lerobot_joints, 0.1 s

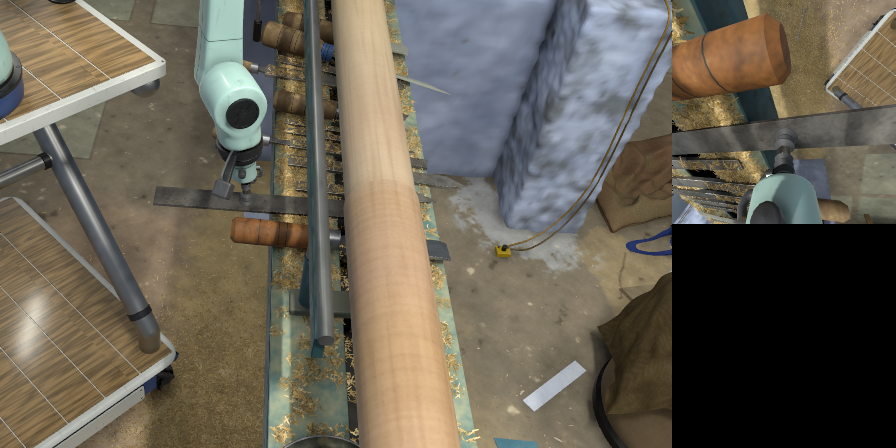R joints -51 48 -5 132 -19 -10 -68, 601 204 7, 11 11 -99, -70 -70 -15, 0. Camera 1231 -438 858, -41 59 -70, 73 67 13
{"j1.pos": -51.1, "j2.pos": 48.3, "j3.pos": -5.2, "j4.pos": 132.4, "j5.pos": -19.1, "j6.pos": -10.0, "j7.pos": -67.9, "grip.pos": 0}

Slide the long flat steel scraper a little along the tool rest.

{"j1.pos": -51.2, "j2.pos": 48.2, "j3.pos": -5.3, "j4.pos": 132.5, "j5.pos": -19.1, "j6.pos": -10.3, "j7.pos": -68.0, "grip.pos": 100}
